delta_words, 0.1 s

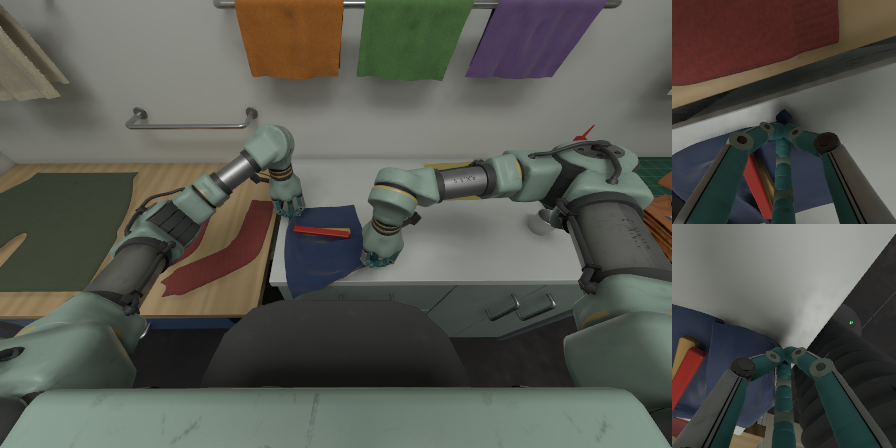R 101 506 277, 0 100 0, 1 0 -100, 0, tips 0 -6 148, 6 3 149, -9 5 150. L -138 525 458, 1 100 0, -23 0 97, 0, tips 0 6 147, 6 -3 147, -9 -6 148. Base. Head 0 52. Camera 969, 0 79 62, 100 0 0

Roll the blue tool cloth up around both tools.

R right 0 open 24t500520487i474485480m528484480 L right 0 tipaway 0 open 15t500481489i479511485m524514483 B500500500
